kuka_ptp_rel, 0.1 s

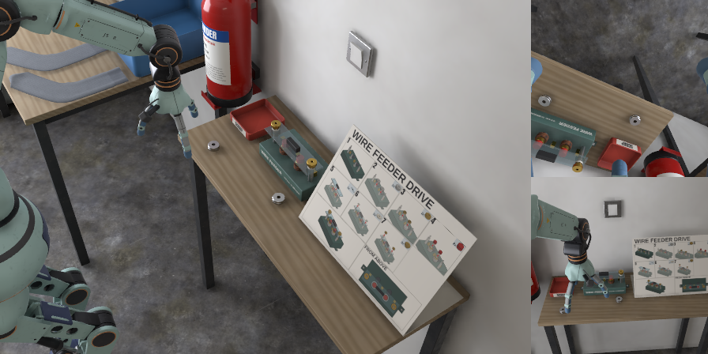R joints 11 9 105 2 58 -102, 422 -83 258, 0 0 -100, 0 100 0, 142, tips 0 -82 147, 71 41 147, -71 41 147. Torso joints 269. Base. Camera 63 -1217 1361, 32 60 -73, 88 -47 1

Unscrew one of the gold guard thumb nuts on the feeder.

PTP_REL {A1 0.00, A2 0.40, A3 -0.42, A4 0.00, A5 0.14, A6 0.00}
SET_base({forward 2.5, left -0.5, turn_left 0.00})
